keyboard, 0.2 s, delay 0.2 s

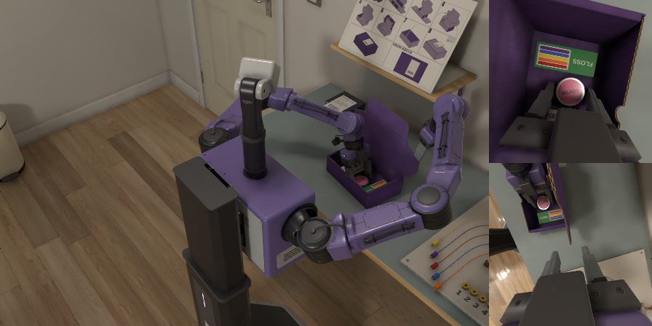R 499 1113 1294, -13 96 24, 88 0 47, 44. L 333 1323 1413, 18 93 -33, -88 0 -48, 62. Base. Camera 2125, -4 65 75, 100 6 0

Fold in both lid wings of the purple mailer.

L> a4 r43 w8 q2 j1
